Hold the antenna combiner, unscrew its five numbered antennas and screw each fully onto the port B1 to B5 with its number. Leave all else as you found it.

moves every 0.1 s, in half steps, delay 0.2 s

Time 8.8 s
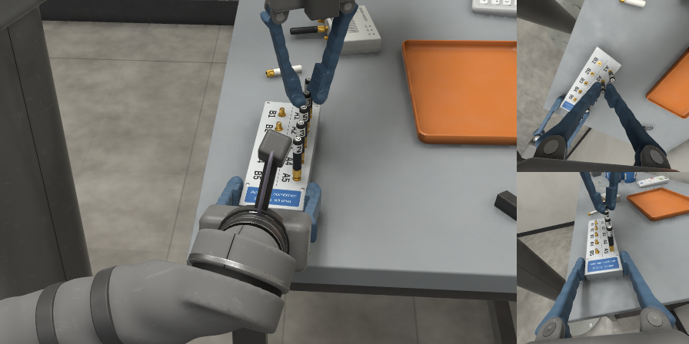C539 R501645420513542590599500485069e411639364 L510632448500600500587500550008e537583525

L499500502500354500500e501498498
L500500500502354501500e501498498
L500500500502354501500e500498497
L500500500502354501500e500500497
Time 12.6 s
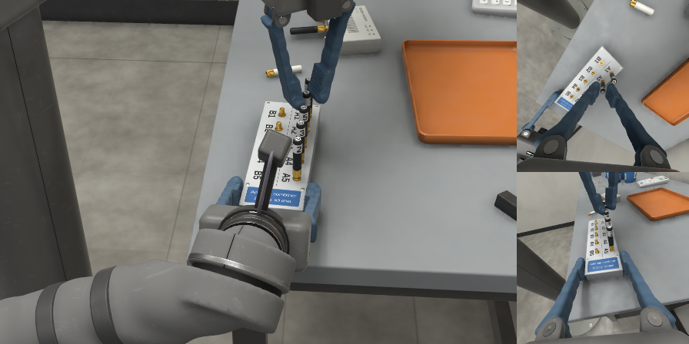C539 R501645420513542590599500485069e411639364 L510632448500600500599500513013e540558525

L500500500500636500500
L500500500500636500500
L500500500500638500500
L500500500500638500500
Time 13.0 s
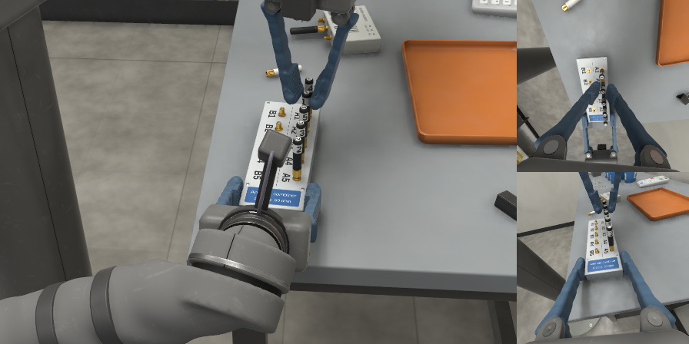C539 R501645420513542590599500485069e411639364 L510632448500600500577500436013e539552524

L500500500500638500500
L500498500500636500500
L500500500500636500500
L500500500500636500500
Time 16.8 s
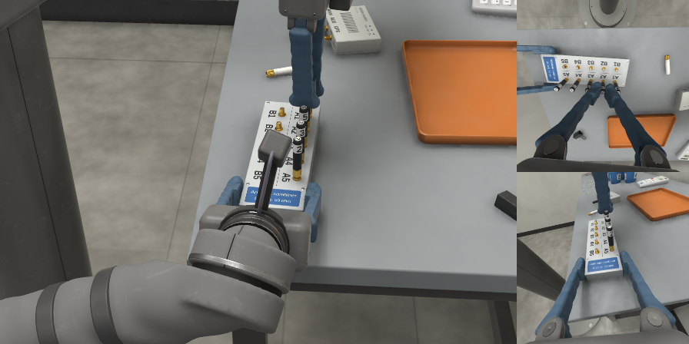C539 R501645420513542590599500485069e411639364 L510632448500600500504500600008e539571526

L498498499500358500500
L500498500500366500500
L500500500500406500500
L500500500500452500500
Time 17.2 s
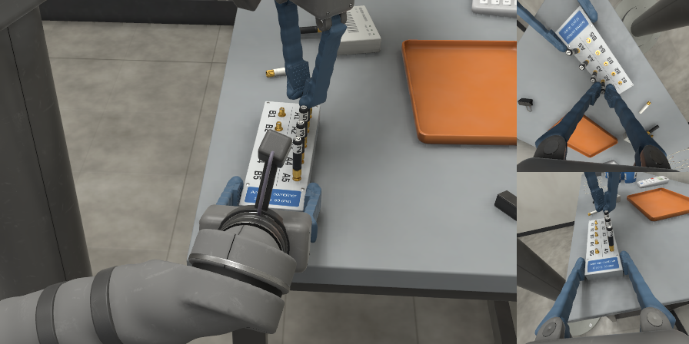C539 R501645420513542590599500485069e411639364 L510632448500600500421500561008e538580526

hold
hold
hold
L500498500500500500510
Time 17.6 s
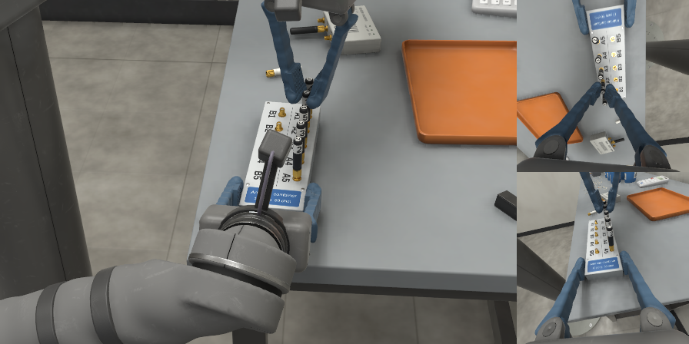C539 R501645420513542590599500485069e411639364 L510632448500600500410500543008e537582525

L500498500500500500505
hold
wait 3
L499500502500508500500
L499500502500548500500
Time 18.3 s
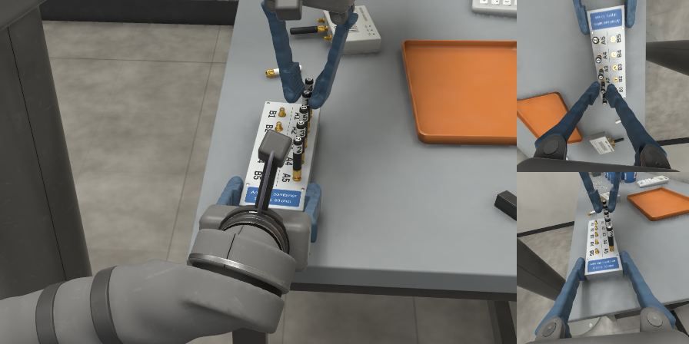C539 R501645420513542590599500485069e411639364 L510632448500600500410500543013e537581525

L500500500500592500500
L500500500500626500500
L500500500500638500500
L500500500500642500500
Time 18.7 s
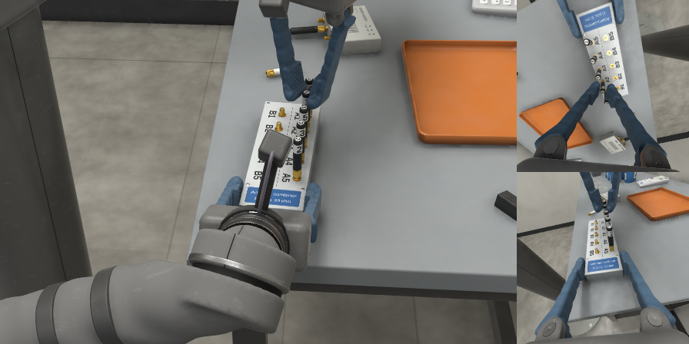C539 R501645420513542590599500485069e411639364 L510632448501600500429500570013e538577526

L500498500502642501500
L500498500500642500500
L500500500499642502500
L500500500499642502500
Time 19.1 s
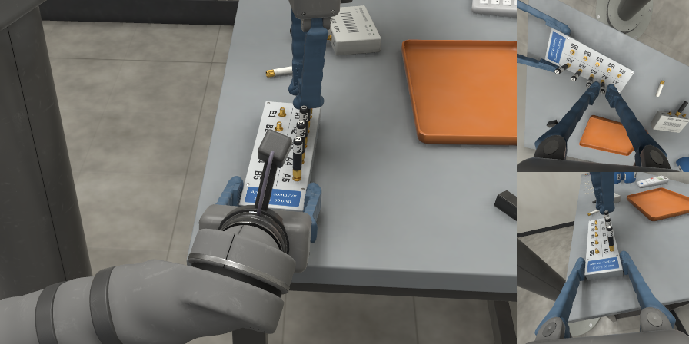C539 R501645420513542590599500485069e411639364 L510632448500600500517500599013e539568526

L500500500500642500500
L500498500500642500500
L500500500500642500500
L500500500500642500500
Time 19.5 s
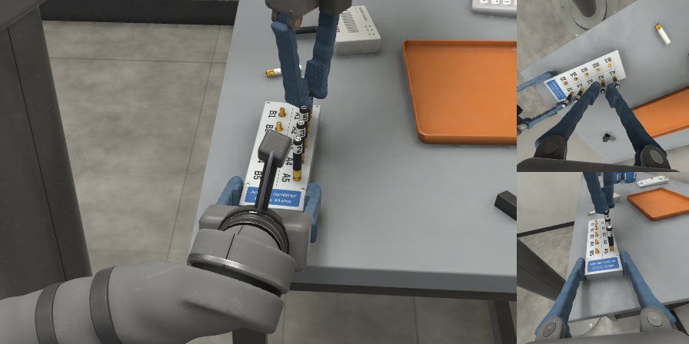C539 R501645420513542590599500485069e411639364 L510632448500600500580500561013e540560525

L500500500500642500500
L500498500499642502500
L500498500499642502500
L500500500500642500500
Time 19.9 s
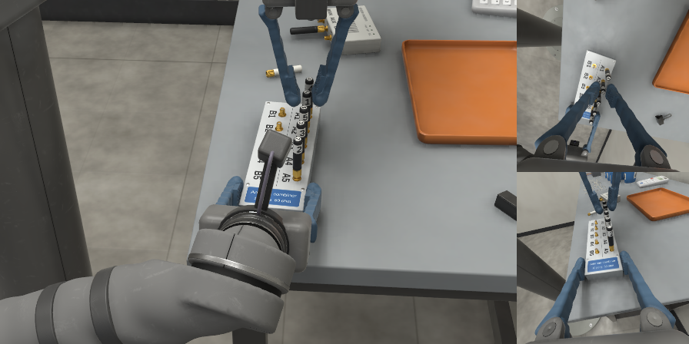C539 R501645420513542590599500485069e411639364 L510632448500600500598500479013e539553525

L500500500500642500500
L500500500500642500500
L500500500500642500500
L500500500500642500500
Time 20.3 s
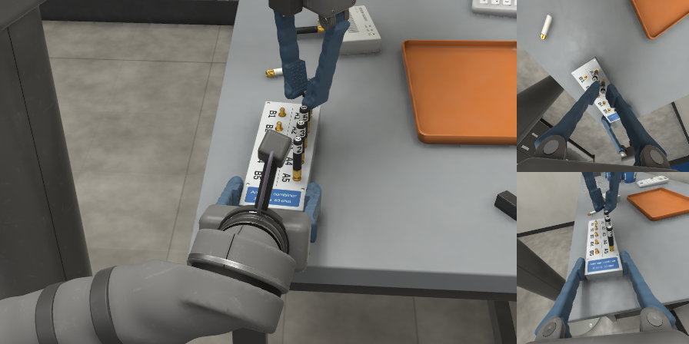C539 R501645420513542590599500485069e411639364 L510632448500600500548500413013e539547524

L500500500500642500500
L500500500500642500500
L500500500500634500500
L500500500500594500500
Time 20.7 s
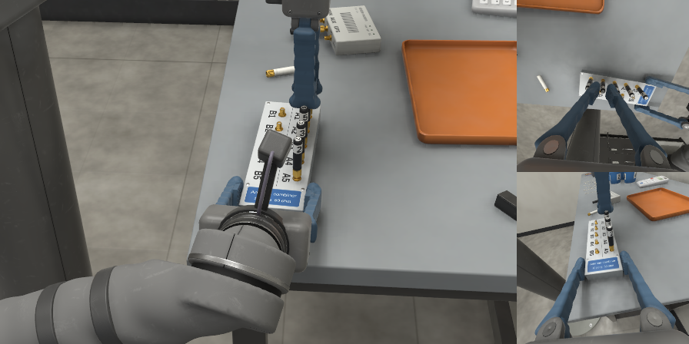C539 R501645420513542590599500485069e411639364 L510632448500600500456500410013e538541522

L500500500500548500500
hold
hold
hold
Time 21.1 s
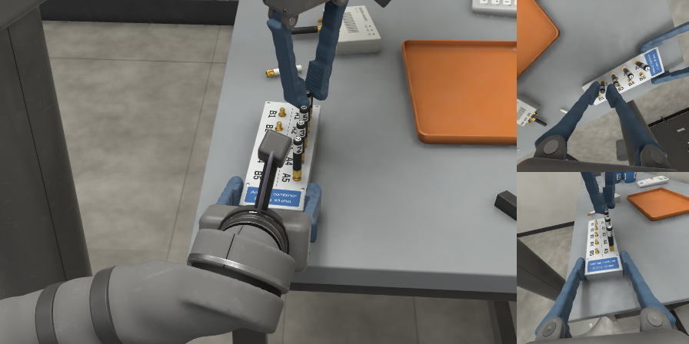C539 R501645420513542590599500485069e411639364 L510632448500600500423500436013e537539522

L500500500500500500487
hold
hold
hold
L500498500500492500500
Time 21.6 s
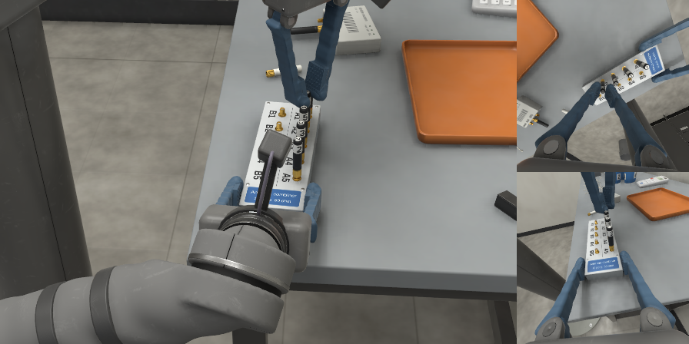C539 R501645420513542590599500485069e411639364 L510632448500600500423500436008e537539522

L500498500500452500500
L500498500500408500500
L500498500500374500500
L500498500500362500500
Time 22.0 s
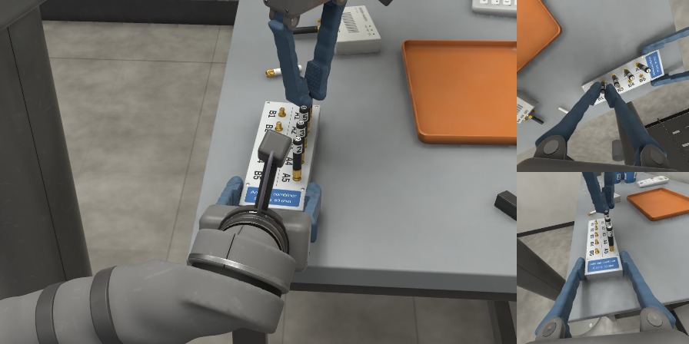C539 R501645420513542590599500485069e411639364 L510632448500600500441500420008e537540522

L500498500502358501500
L500498500500358500500
L500498500500358500500
L500498500500358500500
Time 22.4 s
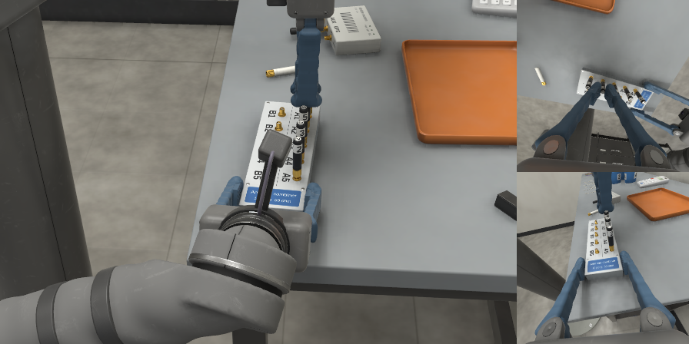C539 R501645420513542590599500485069e411639364 L510632448500600500520500402008e538546523

L500498500499358502500
L500498500500358500500e504544511
L500498500500358500500
R500500500 L500498500500358500500
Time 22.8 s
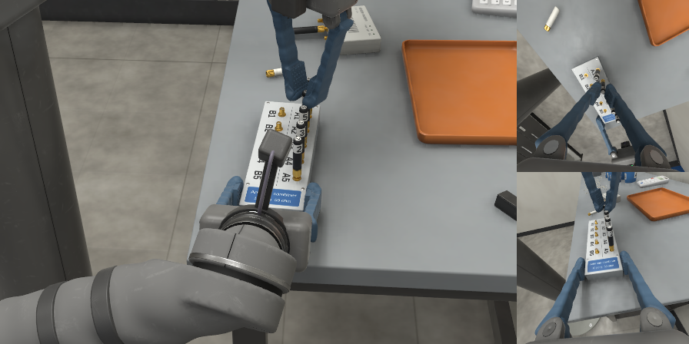C539 R501645420513542590599500485069e411639364 L510632448500600500592500461008e539552525

L500498500500358500500
L500498500500358500500
L500498500500358500500
L500498500500358500500
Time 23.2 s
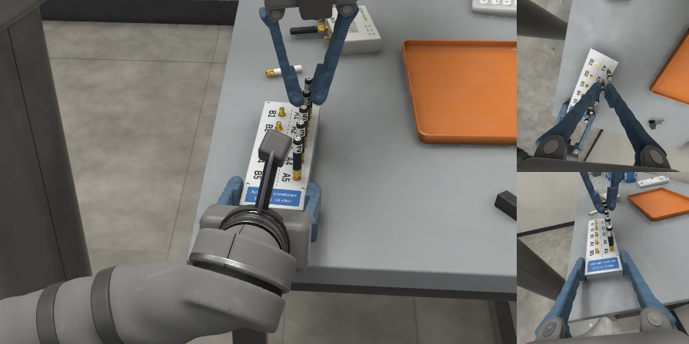C539 R501645420513542590599500485069e411639364 L510632448500600500594500534008e540560525

L500498500500358500500
L500498500500358500500
L500498500500358500500
L500498500500358500500
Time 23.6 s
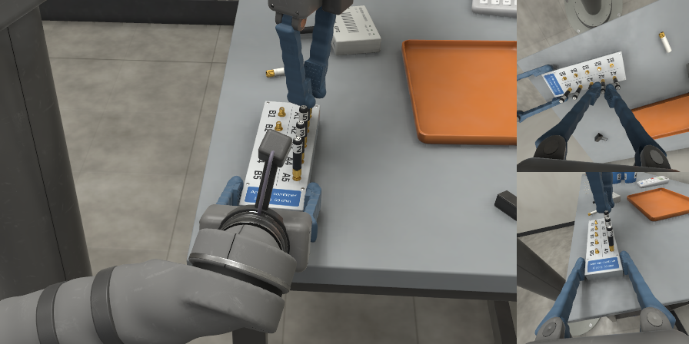C539 R501645420513542590599500485069e411639364 L510632448500600500536500593008e539567526

L500500500500358500500
L498500499500358500500
L498498499500358500500
L498498499500366500500
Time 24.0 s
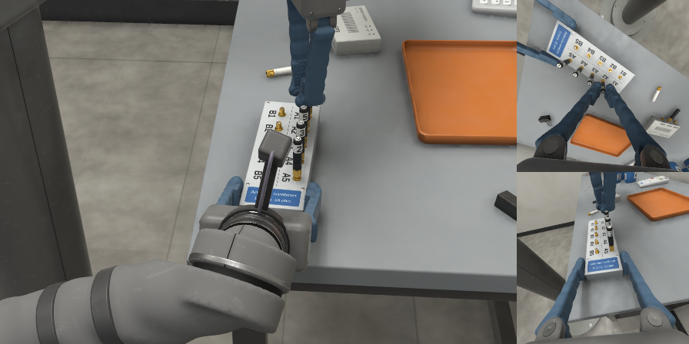C539 R501645420513542590599500485069e411639364 L510632448500600500444500583008e538575526

L500498500499404502500
hold
hold
hold
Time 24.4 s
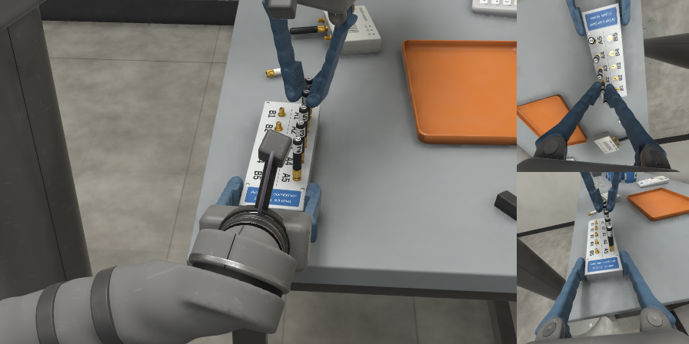C539 R501645420513542590599500485069e411639364 L510632448500600500410500544008e537581526

L498498499500500500500
hold
hold
L500498500500500500510
L500500500500500500505
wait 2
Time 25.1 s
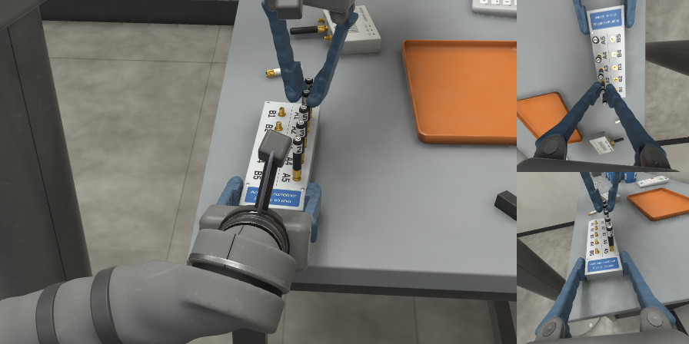C539 R501645420513542590599500485069e411639364 L510632448500600500410500543008e537581526

L500500500
hold
L500500500500508500500
L500500500500548500500
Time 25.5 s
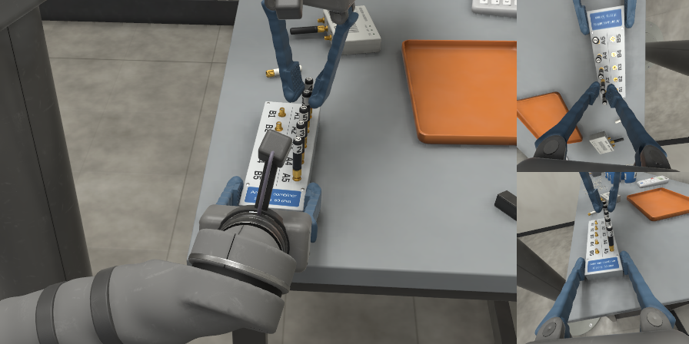C539 R501645420513542590599500485069e411639364 L510632448500600500410500543013e537581525

L500500500500594500500
L500500500500626500500
L500498500500638500500
L500498500500640500500
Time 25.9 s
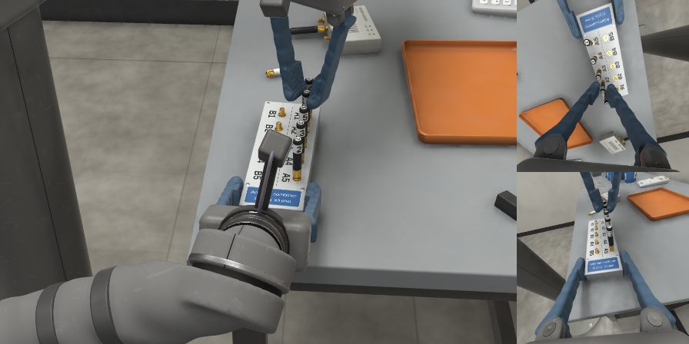C539 R501645420513542590599500485069e411639364 L510632448500600500437500577013e538576526

L500498500500642500500
L500500500500642500500
L502500501500642500500
L502500501499642502500
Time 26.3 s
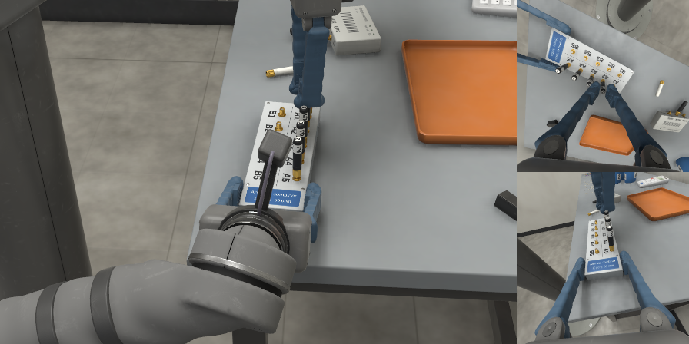C539 R501645420513542590599500485069e411639364 L510632448500600500506500600013e539568526

L500500500499642502500
L500500500500642500500
L500500500500642500500
L500500500500642500500
